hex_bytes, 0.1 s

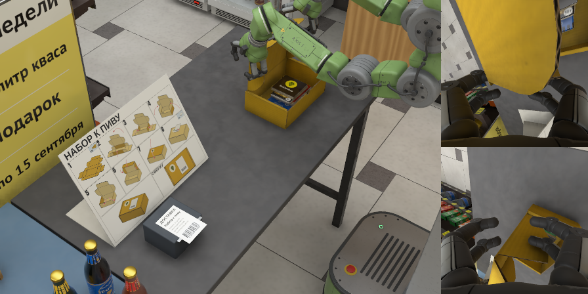R 248 1109 1712, -40 91 10, 86 41 -30, 46, tips 18 -31 130, 18 31 131, -18 31 131, -18 -31 131. L 84 1108 1501, -19 91 36, 50 41 -76, 46, tips 18 31 131, 18 -31 131, -18 -31 131, -18 31 131. Base. Camera 1298, 0 70 71, 100 0 0

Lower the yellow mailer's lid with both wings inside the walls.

7D5802808800800800A2380080080080080080080080080080080080082B7FE806800800800A39800800800800800800800800800800800800800800800
